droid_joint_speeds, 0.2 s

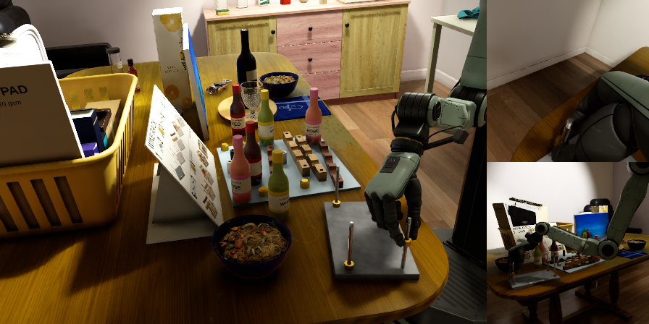R joints -18 15 98 8 -71 23, 646 257 100, -1 37 -93, 100 5 1, 4, tips 21 39 149, 21 72 151, 8 53 81, -13 50 72. Torso joints 624. Base. Camera 1233 747 666, -39 -79 -47, -88 47 -6

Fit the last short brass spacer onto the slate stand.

[0.00, -0.09, -0.32, 0.02, 0.40, -0.06, 1.00, 0.000, 0.000, 0.000, 0.000, 0.000, 0.000, 0.000, 0.000, 0.000, 0.000, 0.000, 0.000, 0.000, 0.000, 0.000, 0.00]
